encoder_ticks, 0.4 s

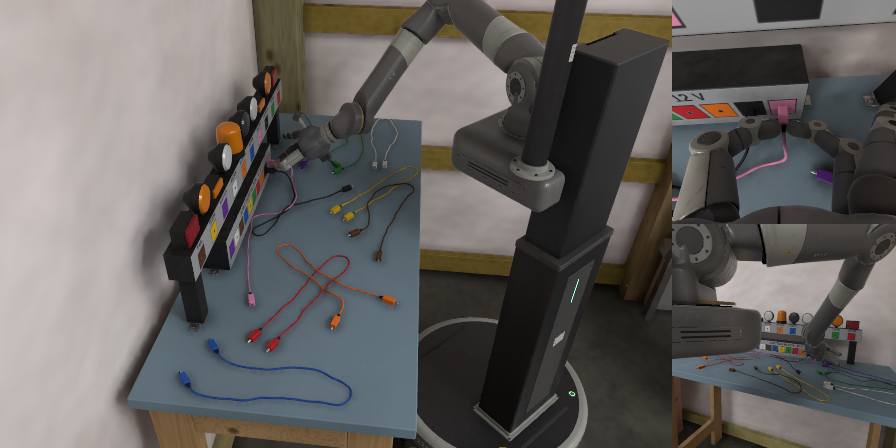R joints 19 73 46 112 6 -39 50, 653 325 896, 60 56 -56, 64 -76 -8, 6, tips 0 -16 158, 30 123 159, 0 14 160, -30 122 160. Torso joints 865. Base. Camera -620 1118 1778, 63 -50 -60, -62 -78 0
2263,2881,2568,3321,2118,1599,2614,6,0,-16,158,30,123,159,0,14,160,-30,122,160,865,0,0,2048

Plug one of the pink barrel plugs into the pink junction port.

2243,2885,2566,3298,2130,1602,2612,3,0,-17,157,30,124,159,0,14,161,-30,123,159,865,0,0,2048
